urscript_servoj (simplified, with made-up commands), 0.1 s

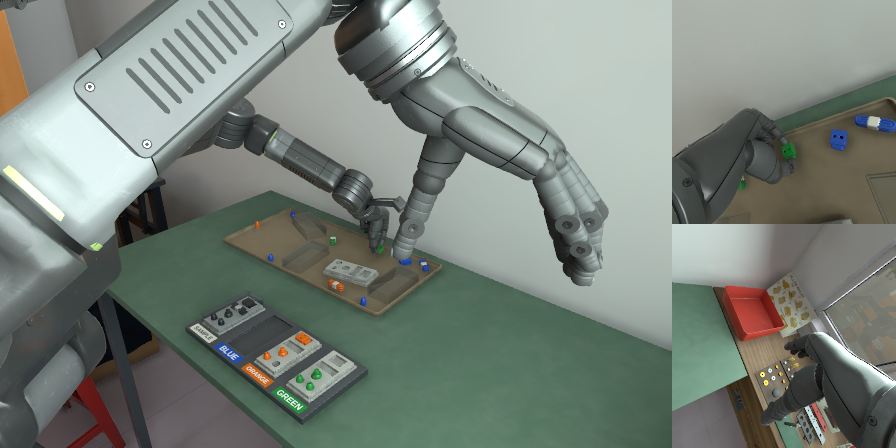R joints 120 32 -78 75 -101 93 -138, 581 -179 472, 0 0 -100, 100 0 0, 96, tips 15 -12 123, 21 106 124, 4 106 125, -13 107 122, -28 104 102. L joints 83 75 -108 82 46 -62 103, 448 621 26, 1 4 -100, -30 -95 -4, 12, tips 15 -28 124, 16 -65 125, 6 -44 70, -10 -40 62, -21 -40 55. Torso joints 253. Base. Camera 529 -522 661, -14 88 -45, 99 14 -3
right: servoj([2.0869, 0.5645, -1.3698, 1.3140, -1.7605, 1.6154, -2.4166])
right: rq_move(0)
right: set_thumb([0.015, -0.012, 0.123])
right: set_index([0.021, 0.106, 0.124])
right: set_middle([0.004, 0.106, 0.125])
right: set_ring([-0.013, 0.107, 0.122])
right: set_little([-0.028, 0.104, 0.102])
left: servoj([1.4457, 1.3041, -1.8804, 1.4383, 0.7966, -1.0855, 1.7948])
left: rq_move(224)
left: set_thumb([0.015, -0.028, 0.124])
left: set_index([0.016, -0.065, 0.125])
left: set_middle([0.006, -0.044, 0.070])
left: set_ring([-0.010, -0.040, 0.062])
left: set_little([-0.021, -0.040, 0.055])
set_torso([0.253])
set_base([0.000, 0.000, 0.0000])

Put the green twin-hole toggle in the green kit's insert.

right: servoj([2.0872, 0.5655, -1.3694, 1.3156, -1.7602, 1.6157, -2.4160])
left: servoj([1.4967, 1.3611, -1.8464, 1.5099, 0.8024, -1.1217, 1.7029])
left: rq_move(255)
left: set_thumb([0.016, -0.038, 0.122])
left: set_index([0.017, -0.055, 0.122])
left: set_middle([0.006, -0.044, 0.067])
left: set_ring([-0.010, -0.040, 0.059])
left: set_little([-0.020, -0.040, 0.054])
set_base([0.000, 0.000, -0.0001])
